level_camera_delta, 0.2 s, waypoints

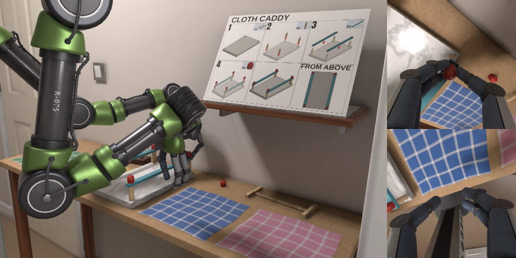R -56 355 852, 2 99 13, 61 9 -79, 34, tips 0 -26 146, 12 25 147, -12 25 147. L -13 402 1215, 0 100 1, 99 0 -12, 8, tips 0 13 144, 12 -11 146, -12 -13 145. Base. Camera 501, 0 24 97, 100 -1 0

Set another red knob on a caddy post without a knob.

R500500500500500500501t500500500i500500500m500500500 L499497500500500500492t500477488i500517492m500522489 B500500500
